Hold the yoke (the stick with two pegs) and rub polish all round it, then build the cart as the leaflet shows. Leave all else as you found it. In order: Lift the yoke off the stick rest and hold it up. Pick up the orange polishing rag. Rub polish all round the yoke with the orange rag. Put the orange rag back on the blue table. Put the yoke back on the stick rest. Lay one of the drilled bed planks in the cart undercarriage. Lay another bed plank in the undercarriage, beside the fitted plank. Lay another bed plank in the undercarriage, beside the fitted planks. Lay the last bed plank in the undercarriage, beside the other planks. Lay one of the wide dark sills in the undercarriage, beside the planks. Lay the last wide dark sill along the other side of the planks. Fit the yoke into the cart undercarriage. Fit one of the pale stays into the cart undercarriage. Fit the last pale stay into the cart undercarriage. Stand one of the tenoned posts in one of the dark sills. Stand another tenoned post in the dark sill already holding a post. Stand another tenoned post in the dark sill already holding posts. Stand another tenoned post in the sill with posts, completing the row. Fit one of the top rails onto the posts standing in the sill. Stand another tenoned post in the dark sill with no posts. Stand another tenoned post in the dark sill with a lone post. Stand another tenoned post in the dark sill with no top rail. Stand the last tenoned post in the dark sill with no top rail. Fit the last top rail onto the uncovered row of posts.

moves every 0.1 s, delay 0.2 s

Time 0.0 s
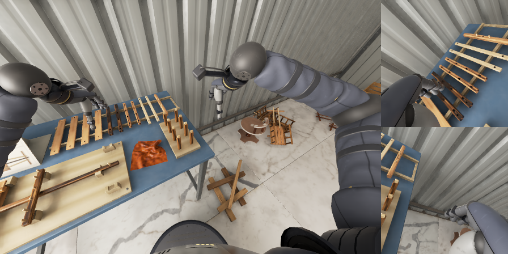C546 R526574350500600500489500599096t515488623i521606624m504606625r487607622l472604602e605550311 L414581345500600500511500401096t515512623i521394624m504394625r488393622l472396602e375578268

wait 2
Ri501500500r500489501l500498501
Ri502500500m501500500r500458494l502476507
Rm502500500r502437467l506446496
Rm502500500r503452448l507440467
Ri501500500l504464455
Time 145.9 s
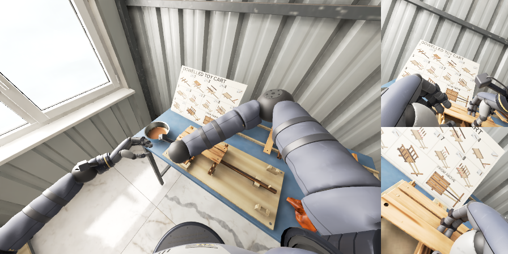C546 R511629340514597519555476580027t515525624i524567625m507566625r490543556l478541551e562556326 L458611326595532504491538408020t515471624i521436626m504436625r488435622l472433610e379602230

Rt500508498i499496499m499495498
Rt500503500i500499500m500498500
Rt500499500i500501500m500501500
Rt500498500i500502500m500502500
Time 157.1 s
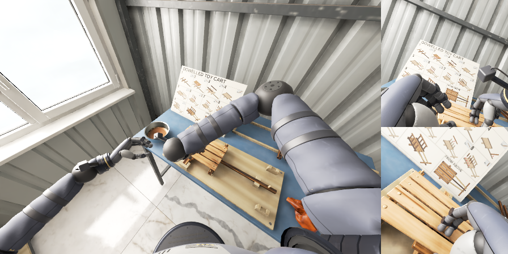C546 R506628333508600506557491582038t515520624i524573626m506573626r490542557l478541551e558550326 L458611326595532504491538408020t515471624i521436626m504436625r488435622l472433610e379602230

Ri499500500r500500504l501499503
R500499500i500498500r500500503
R500492500i500498500r500500502l500500502
R500485500r500500502
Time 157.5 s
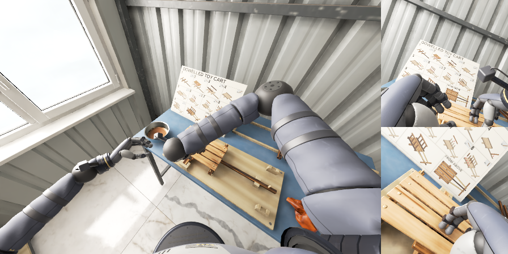C546 R506628333508600506557491582041t515519624i524575626m506574626r490541563l479539556e558550326 L458611326595532504491538408020t515471624i521436626m504436625r488435622l472433610e379602230

R500480500r500500502l500500502
R500480500
R500488500r500499501l501500501
R500496500r500499501l501500501
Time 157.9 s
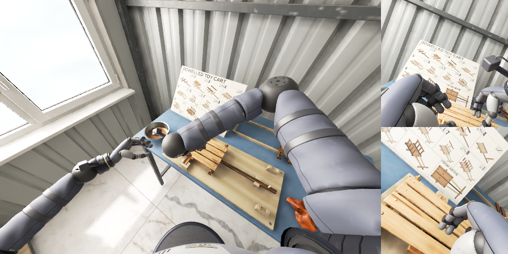C546 R506620333508600506557491582040t515519624i524574626m506574626r490541565l478539559e560545326 L458611326595532504491538408020t515471624i521436626m504436625r488435622l472433610e379602230

hold
hold
R509485503500496500500t500505500i500494500m500494500e515484498
R520470506500491500500e533472494
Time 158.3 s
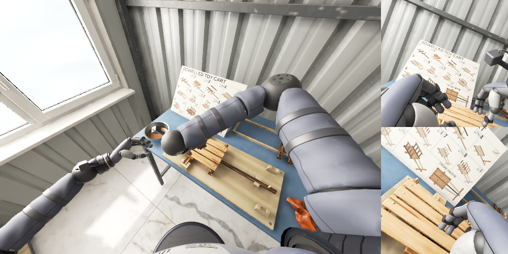C546 R506619333508600506557491582040t515519624i524574626m506574626r490540566l479539559e560545326 L458611326595532504491538408020t515471624i521436626m504436625r488435622l472433610e379602230

R532468510499487501500e550472488
R541474512499485501500i500498500e563479482
R547480514499484500500t500506499i499496499m500497499r500500498l500500499e568483474
R548485515499484500500t500501500i500499500m500499500r500500499l500499500
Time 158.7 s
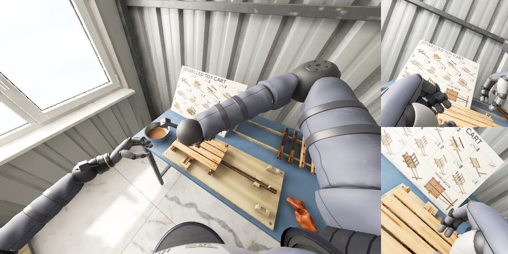C546 R521606338506600506539492592029t515524624i524568626m506568625r490540566l479539559e580534321 L458611326595532504491538408020t515471624i521436626m504436625r488435622l472433610e379603230

R548488515499483500500i500501500m500501500r500500501l500500501
R550491514499483500500r500500501l500500501
R551494514499483500500m500501500e563510447
R551496514499482500500e553513444
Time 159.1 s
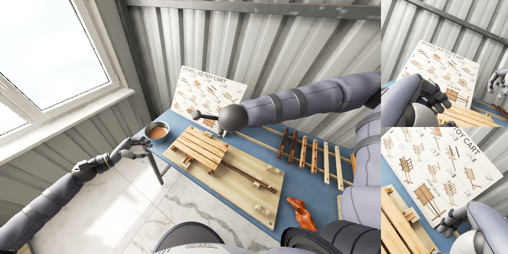C546 R540601343504600506518494598028t515525624i524568625m506568625r490540566l479539560e611533303 L458611326595532504491538408020t515471624i521436626m504436625r488435622l472433610e379602230

R551498514499482500500
R551500513499482500500
R551502513499482500500
R551504512499482500500
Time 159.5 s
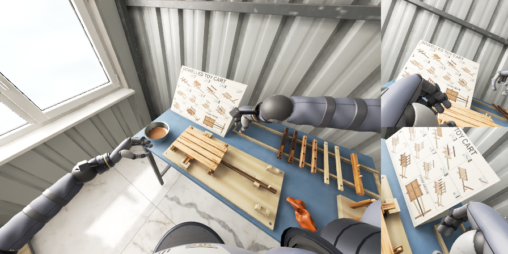C546 R562601349502600504491496599028t515525624i524568625m506569625r490540566l479539560e631541279 L458611326595532504491538408020t515471624i521436626m504436625r488435622l472433610e379602230

R551506512499481500500
R550507512499481500500
R550510511499482499500
R550512509500482499500
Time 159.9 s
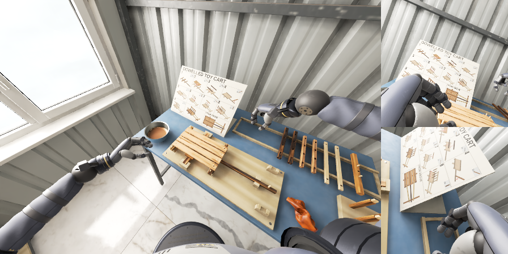C546 R584603354500600503464498593028t515525624i524568625m506569625r490540566l479539560e637549264 L458611326595532504491538408020t515471624i521436626m504436625r488435622l472433610e379602230

R550515507499482500500
R548517507499482500500
R546521505499483500500
R544525503499483500500
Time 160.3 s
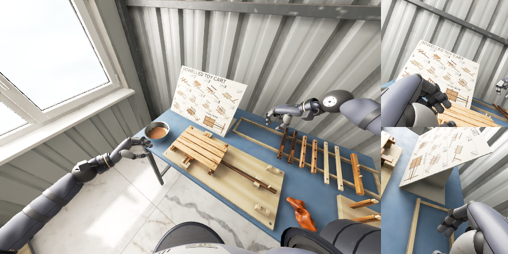C546 R606610358500600501441499581028t515525624i524568625m506569625r490540566l479539560e637551262 L458611326595532504491538408020t515471624i521436626m504436625r488435622l472433610e379602230

R541530500500484499500
R536532497500485499500
R527530495499488500500
R518524495500492500500
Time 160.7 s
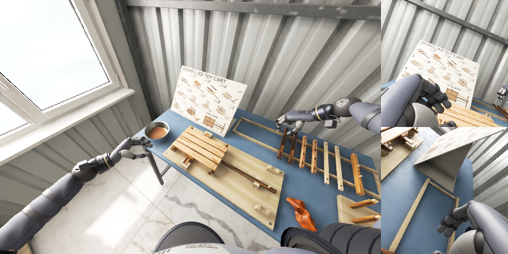C546 R625624357499600500422500563028t515525624i524568625m506569625r490540566l479539560e635552270 L458611326595532504491538408020t515471624i521436626m504436625r488435622l472433610e379602230

R509513497500496499500
hold
hold
R500500500500500500500
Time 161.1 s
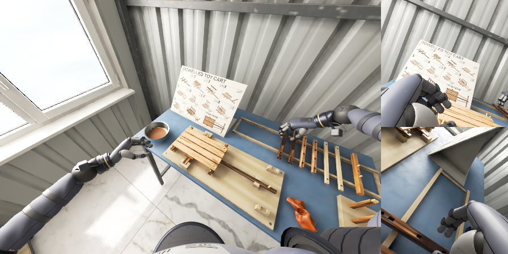C546 R629629356500600500419500558028t515525624i524568625m506569625r490540566l479539560e634553274 L458611326595532504491538408020t515471624i521436626m504436625r488435622l472433610e379602230

hold
hold
R500510499
R500520499
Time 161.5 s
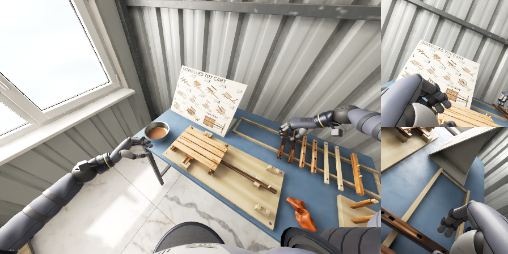C546 R629629356500600500419500558028t515525624i524568625m506569625r490540566l479539560e634553274 L458611326595532504491538408020t515471624i521436626m504436625r488435622l472433610e379602230

R500522500
R500517501
R500509500
hold
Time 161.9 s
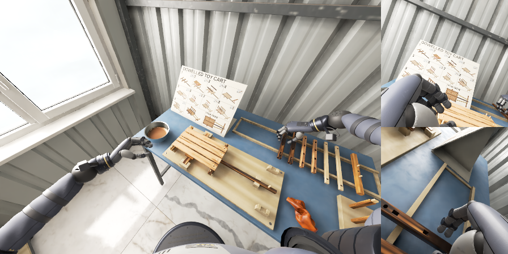C546 R629637356500600499419500558028t515525624i524568625m506569625r490540566l479539560e632556276 L458611326595532504491538408020t515471624i521436626m504436625r488435622l472433610e379602230

hold
Rt500504500i500496500m500496500
R500500500t500505500i500495500m500495500
Ri500495500m500495500
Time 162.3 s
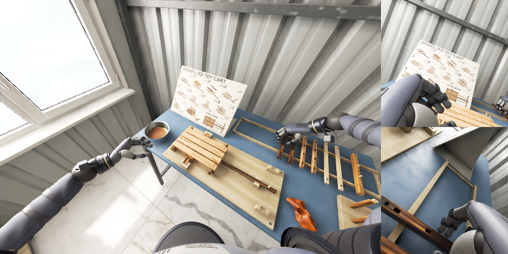C546 R629638356500600500419500558024t515527624i524566625m506566625r490540566l479539560e632556277 L458611326595532504491538408020t515471624i521436626m504436625r488435622l472433610e379602230

Rt500504500i500495500m500495500
Rt500504500i500495500m500495500
Rt500504500i500494500m500495500
Rt500502499i500498499m500499499
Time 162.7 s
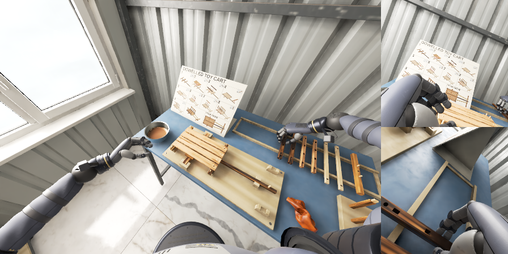C546 R629638356500600500419500558016t515530624i524561626m506561626r490540566l479539560e632556277 L458611326595532504491538408020t515471624i521436626m504436625r488435622l472433610e379602230

Rt501507498i499497498m500498498r500500498l500500499
Rt501512496i499496498m500496497r500500497l501500497
Rt501513496i499495498m500495498r500500497
R499498500i499494498r500500497l501501497
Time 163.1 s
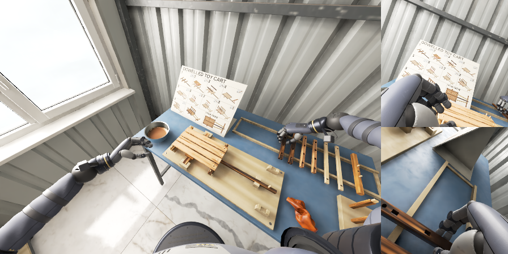C546 R629638356500600500419500558014t515532624i524560625m507561625r490540564l479539558e632556277 L458611326595532504491538408020t515471624i521436626m504436625r488435622l472433610e379602230

R498490501t501511497m499494498r500500497
R496479502500502500500r500500497l500500498
R488469505500508500500r500500497l500500498
R477464508500513500500
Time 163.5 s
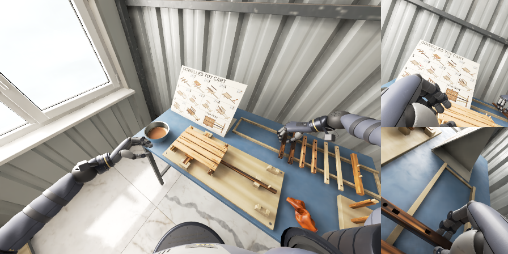C546 R628633357500600500419500559014t515532624i524560625m506560625r490540561l479540555e633555275 L458611326595532504491538408020t515471624i521436626m504436625r488435622l472433610e379602230

R468465509500516500500m500495498r500501497l500501498
R463469509500517500500
R460475508500518500500
R459480506500519501500r500501499l500501498
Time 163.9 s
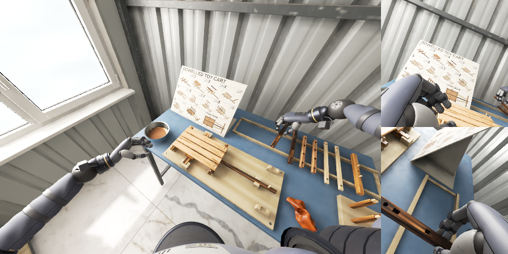C546 R615619361500600500435500576014t515532624i524560625m506560625r490541558l479541553e636552268 L458611326595532504491538408020t515471624i521436626m504436625r488435622l472433610e379602230

R458484504500519501500
R458488503500518500500
R457491502500518500500r499501499
R458494502500519500500
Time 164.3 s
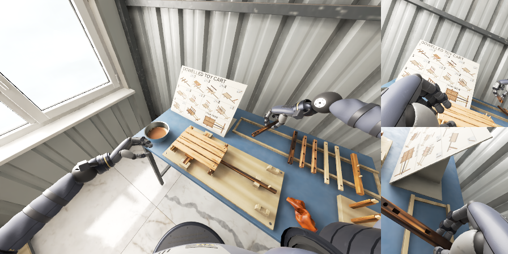C546 R595611363500600500461500592014t515532624i524560625m506560625r490542557l478541551e636550268 L458611326595532504491538408020t515471624i521436626m504436625r488435622l472433610e379602230

R458496501500519500500
R458497501500518501500e489489525
R458499500500518501500
R458500500500519500500
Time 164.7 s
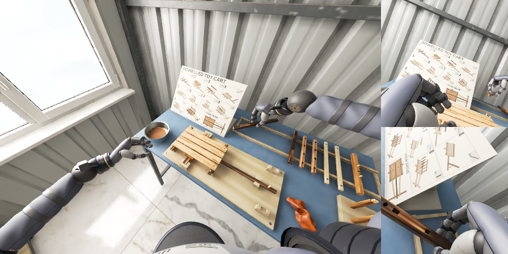C546 R578609363500600500484500599014t515532624i524560625m506560625r490542556l478542551e632547277 L458611326595532504491538408020t515471624i521436626m504436625r488435622l472433610e379602230

R457502499500519500500
R457504499500519500500
R457505499500519500500e466493542
R456507499499518501500e460493542
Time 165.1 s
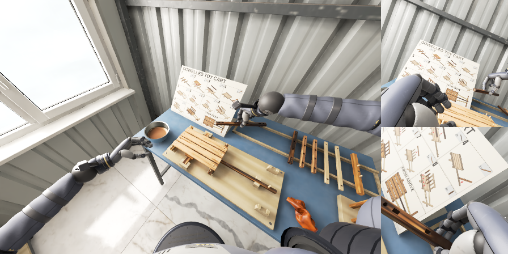C546 R558611363500600500516500599014t515532624i524560625m506560625r490542556l478542551e622543293 L458611326595532504491538408020t515471624i521436626m504436625r488435622l472433610e379602230

R455510498500518500500
R455512498500518500500
R455515498500518500500
R458519497500517500500e449511530
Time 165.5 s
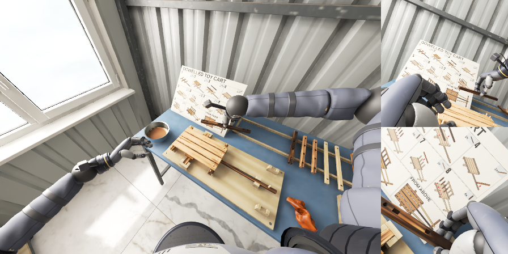C546 R541614363500600500539500592014t515532624i524560625m506560625r490542556l478542551e604543311 L458611326595532504491538408020t515471624i521436626m504436625r488435622l472433610e379602230

R468521497500513500500e459512521
R480519498500509500500e473510512
R491512499500505500500
hold
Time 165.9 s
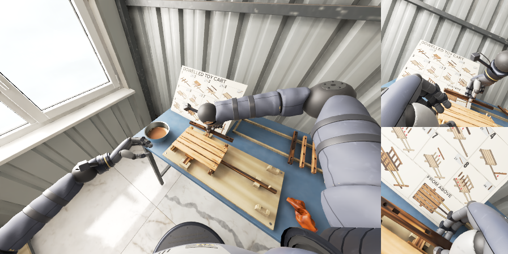C546 R526623361500600500557500582014t515532624i524560625m506560625r490542556l478542551e586547321 L459610326595532504491538408020t515471624i521436626m504436625r488435622l472433610e379602230

hold
hold
R501502500500500500500
R501504500500501500500
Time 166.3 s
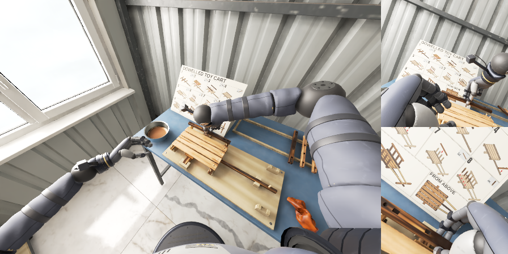C546 R526623362500600500558500582014t515532624i524560625m506560625r490542556l478542551e584548321 L458610326595532504491538408020t515471624i521436626m504436625r488435622l472433610e379602230

R501505499
R500505500
R500505500
R500504500
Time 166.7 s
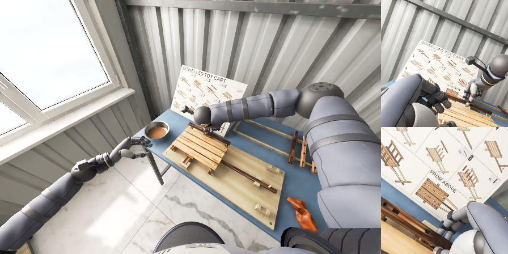C546 R526626362500600500558500581014t515532624i524560625m506560625r490542556l478542551e584549321 L458610326595532504491538408020t515471624i521436626m504436625r488435622l472433610e379602230

R500503500
hold
R500500499
hold
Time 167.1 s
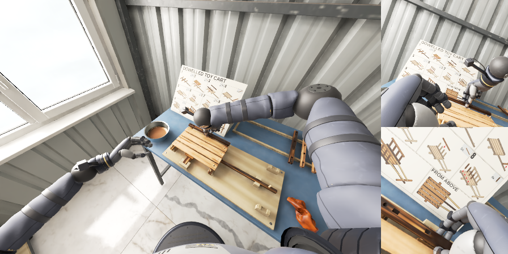C546 R526627362500600500558500581014t515532624i524560625m506560625r490542556l478542551e584550321 L458610326595532504491538408020t515471624i521436626m504436625r488435622l472433610e379602230

hold
R500500500
R500501500t501509498i499496499m500496499r500501500
Rt500503500i500499500m500499500
